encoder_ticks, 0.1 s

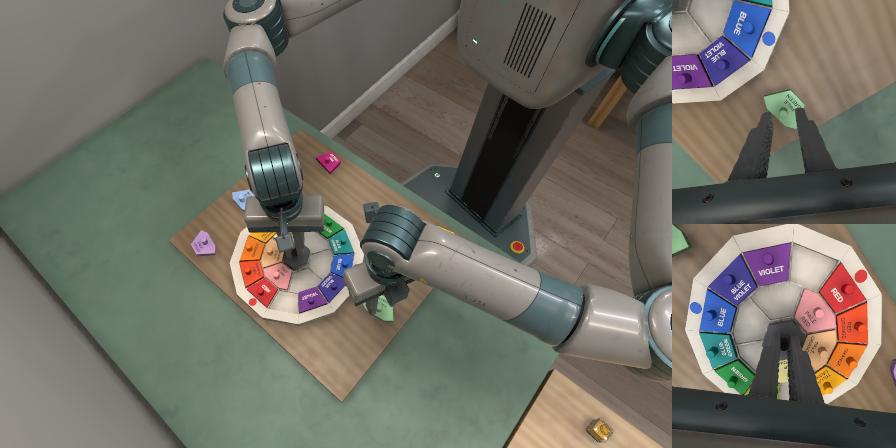R joints 84 11 -87 79 -96 90 15, 657 11 62, 0 0 -100, 79 -61 0, 11. L joints 80 40 -83 105 82 -92 -39, 592 198 58, 0 0 -100, -97 24 0, 29. Torso joints 655. Base. Camera 796 368 808, -28 -41 -87, -80 61 -3
3002,2172,1054,2945,952,3074,2220,11,2954,2500,1103,3247,2983,1000,1606,29,655,0,0,2048

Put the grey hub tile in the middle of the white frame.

3002,2175,1054,2947,952,3074,2220,0,2954,2496,1103,3244,2982,999,1607,29,655,0,0,2048
